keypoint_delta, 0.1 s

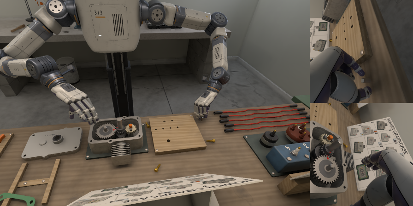R -256 437 438, 14 94 -32, 92 -24 -32, 96, tips 15 -12 123, 21 106 124, 4 106 125, -13 107 122, -28 104 102. L 261 581 605, 15 93 -34, 91 0 41, 13, tips 15 -27 125, 15 -66 126, 7 -44 74, -10 -40 66, -22 -39 60. Base. Camera 604, 2 63 77, 100 -3 0

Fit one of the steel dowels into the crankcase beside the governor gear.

R500500500t500500500i500500500m500500500r500500500 L500500500495499498505499502t500494500i501506500m500500500r500500500l500500500 B500500500
